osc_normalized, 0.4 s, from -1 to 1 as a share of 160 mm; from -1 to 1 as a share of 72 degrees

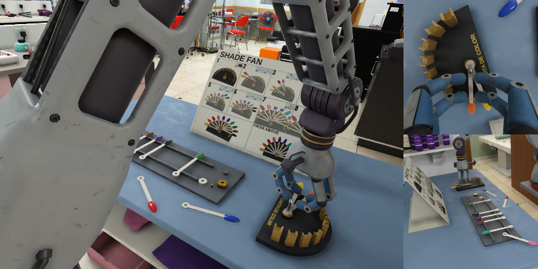R 773 -177 41, 1 -1 -100, 34 94 0, 13, tips 18 -15 130, 18 14 130, -18 14 130, -18 -14 130. Base. Camera 267 -215 437, 76 45 -48, 54 -84 6

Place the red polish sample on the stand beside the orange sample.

[-0.054, 0.141, 0.214, 0.000, 0.004, -0.093, 0.79, 0.000, -0.003, 0.006, 0.000, 0.000, 0.000, 0.000, 0.000, 0.000, 0.000, 0.000, 0.000, 0.000, 0.000, 0.000]
